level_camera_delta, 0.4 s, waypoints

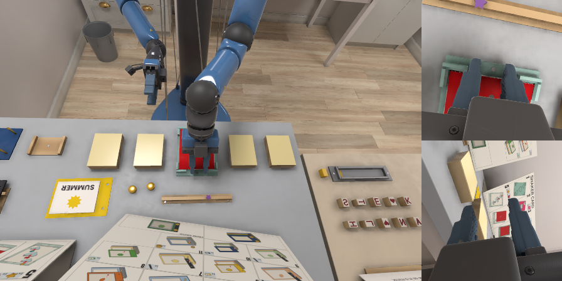R -143 530 443, 5 0 -100, 0 -100 0, 40. L 22 567 217, 2 90 -44, -100 0 -5, 27. Base. Camera 1459, 9 87 48, 99 -10 0

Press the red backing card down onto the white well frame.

R500500501500500500500 L497497568504500500515 B500500500
